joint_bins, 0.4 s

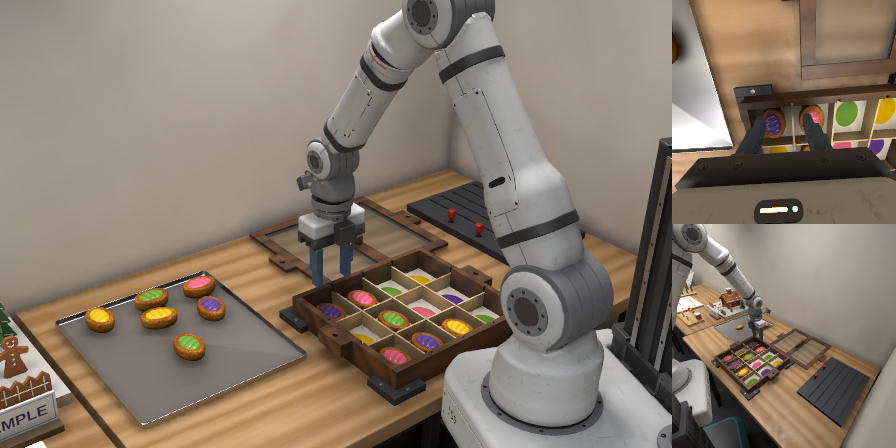R joints 67 29 118 0 33 1, 242 -425 79, 0 0 -100, -93 -38 0, 51. Torso joints 540. Base. Camera 611 861 869, -25 -85 -46, -96 27 1

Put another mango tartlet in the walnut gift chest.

96 146 88 128 149 161 118 128 128 128 128
